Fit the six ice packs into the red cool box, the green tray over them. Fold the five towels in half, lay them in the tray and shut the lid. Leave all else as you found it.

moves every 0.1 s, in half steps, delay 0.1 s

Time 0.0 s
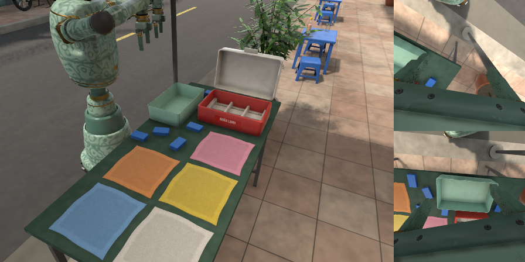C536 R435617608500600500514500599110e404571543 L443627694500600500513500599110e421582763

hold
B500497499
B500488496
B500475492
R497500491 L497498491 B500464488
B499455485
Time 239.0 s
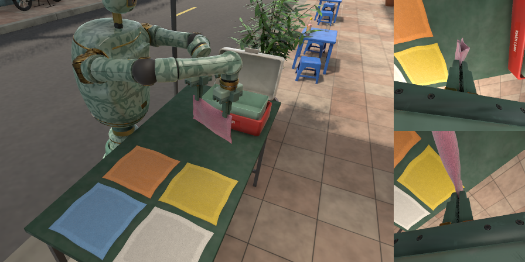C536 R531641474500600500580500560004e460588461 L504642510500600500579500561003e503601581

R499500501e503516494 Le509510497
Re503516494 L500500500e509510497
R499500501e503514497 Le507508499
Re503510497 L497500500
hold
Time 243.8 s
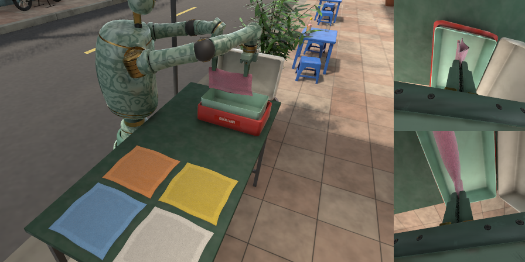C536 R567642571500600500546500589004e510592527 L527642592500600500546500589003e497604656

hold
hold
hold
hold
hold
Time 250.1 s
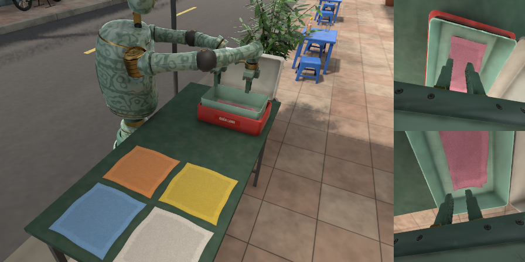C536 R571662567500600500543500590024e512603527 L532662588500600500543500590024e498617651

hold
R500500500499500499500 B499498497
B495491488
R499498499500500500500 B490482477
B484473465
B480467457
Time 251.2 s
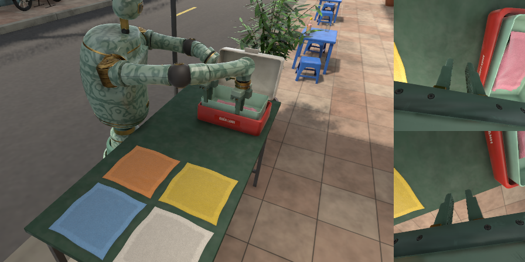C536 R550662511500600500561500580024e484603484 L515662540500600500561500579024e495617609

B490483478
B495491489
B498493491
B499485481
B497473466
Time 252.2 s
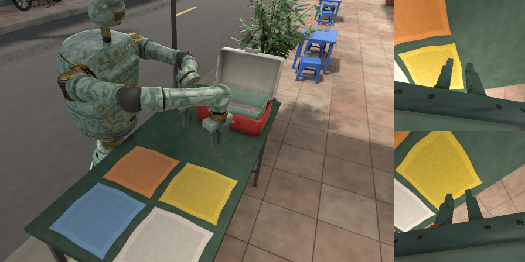C536 R518662448500600500578500562024e447603439 L491662485500600500578500562024e489617557

B496471464
B498482478
hold
hold
hold
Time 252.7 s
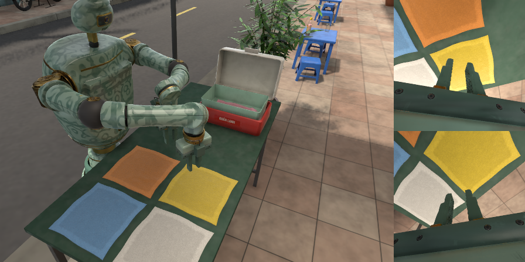C536 R500662422500600500585500553024e428603421 L477662461500600500585500553024e483617533

hold
hold
hold
hold
hold
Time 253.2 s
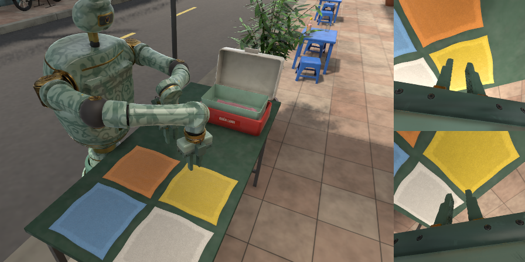C536 R500662423500600500585500553024e428603421 L478662462500600500585500553024e483617534

hold
R483504505500508500517 L493504510500508500516
R467510512500516500500 L484510521500514500500
R450516517500522500500 L478516529500520500500
R439520520500526500500 L474520536500526500500
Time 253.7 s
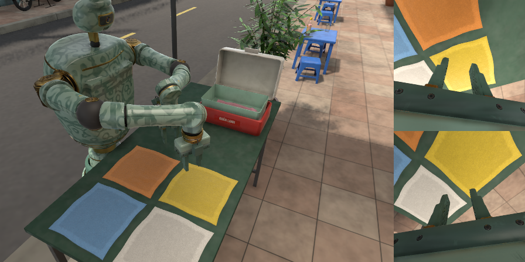C536 R497663424500600500588500548041e426603418 L476663464500600500587500548040e484619535

R429522524501530501500 L472524540500532500500
R424524528501532501500 L471526542501534499500
R420526529501534501500 L471526542503534500500
R417526529501534501500 L471526542501534501500
R419526530501534501500 L471526539501534501500e508536526
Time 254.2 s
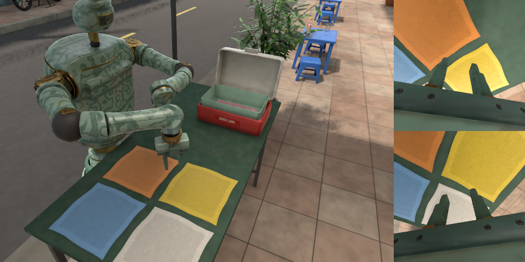C536 R479669431500600500597500522041e412606407 L469669474501600500598500522040e489625543

R418528533501534501500 L471526539500534500500
R417528535501534501500 L472526535500534500500
R416526536501534501500 L472526535501532499500
R418526536500534503500 L472526532503532500500
R423526537500534503500 L472524529501532501500
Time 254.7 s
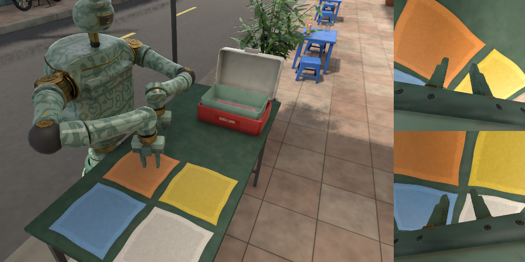C536 R458676439501600500600499491041e398611400 L462676484500600500600499491040e490634550

R430524536501530501500 L475522526500530500500
R435520534501526501500 L478520523500526500500e494530511
R444516528501524501500 L481516518501522501500
R454514524500520500500 L484514515501520501500
R464512520500516500500 L487512512500516500500
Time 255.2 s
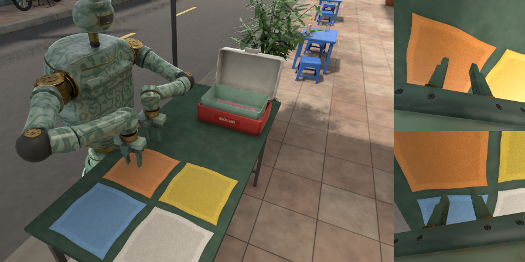C536 R440682448500600500594500465041e390616397 L455682490500600500594500466040e489641553

R471510516500512503500 L490510510500512500500
R483504508 L494504506
hold
hold
hold
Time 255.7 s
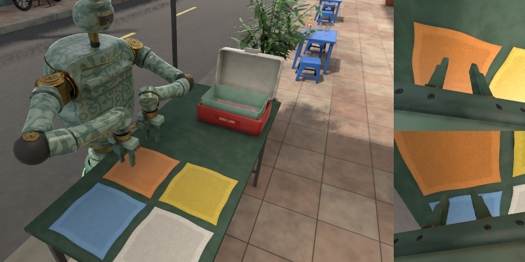C536 R434684452500600500590500457041e388618397 L453684492500600500590500457040e489643554

R500522503 L499520501
R498544504 L498544504
R496562504 L500562506e478556518
R496570504 L503570506e471564522
R497572506 L501570504e468560522
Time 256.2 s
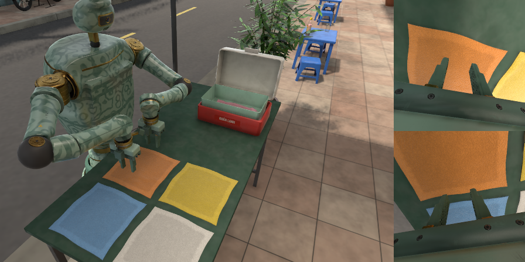C536 R433695452499600500590501457041e389622398 L453694493499600500590501457040e486650556

R497566506 L501564504e471550519
R497556503500502497500 L501556504e474542516
R499546501 L500548503e478534512
R500534500 L499536501e483524508
R500524500 L499526501e486516505
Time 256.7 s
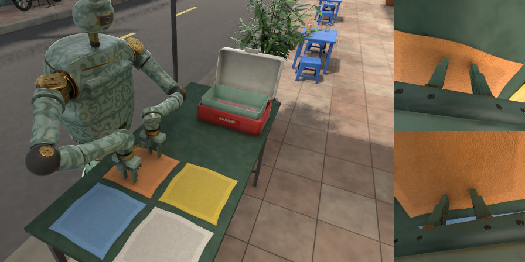C536 R433710453500600500590500457041e391631399 L454710494499600500590501457040e479663561

R499514501 Le491508503
L500506500
hold
L500506500501500499500
hold
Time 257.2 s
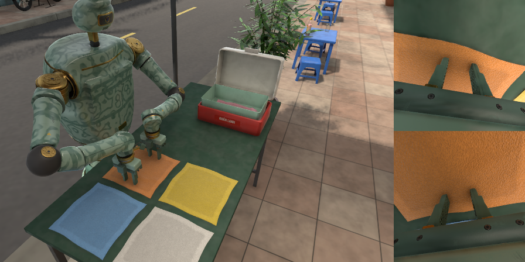C536 R433712453500600499590499457041e391632400 L454711494500600500590500457040e477665562

hold
R499506501501500501497 L500506500500500500497
hold
R500506500500500500497 L501506501500500500497
hold
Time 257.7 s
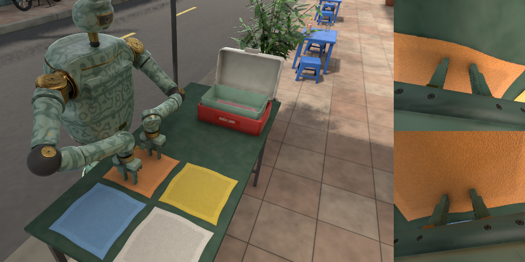C536 R433712453500600499590500457038e391632400 L453711494500600500590500457037e478665562

L501506501500500500497
R500506500503500500497
L501506501500500500497
R500506500500500500497
L501506501501500499497
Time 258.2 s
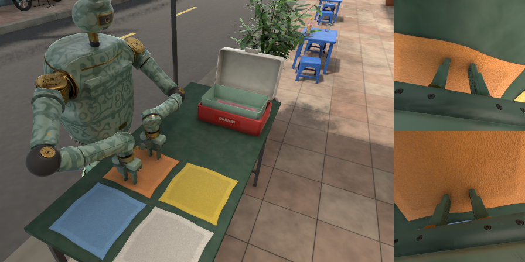C536 R433712453500600500590500457035e390632400 L453711494499600500590500457034e478665562

R500506500500500500497
L501506501501500499497
R500506500501500501497
L503506500500500500497
R500504500500500500497 L503504500
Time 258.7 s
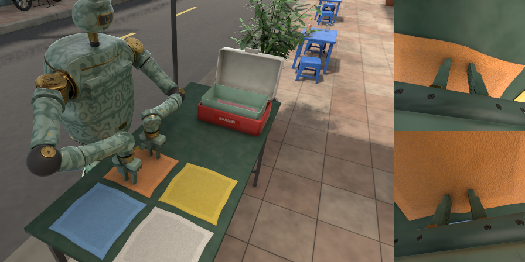C536 R433712453500600500590500457032e391633400 L453711494500600500590500457030e478665562

L503504500500500500497
R500504500500500500497
L501504501501500499497
R500504500500500500497
L501504501500500500497
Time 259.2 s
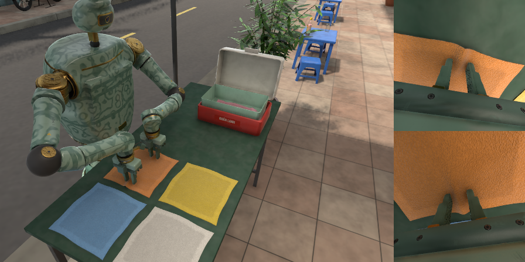C536 R433712453500600500590500457027e391633400 L453711494500600500590500457026e478665562

R500504500501500501497
L501504501500498500497
R500504500500500500497
L500504500501500499497
R497504500500500500497
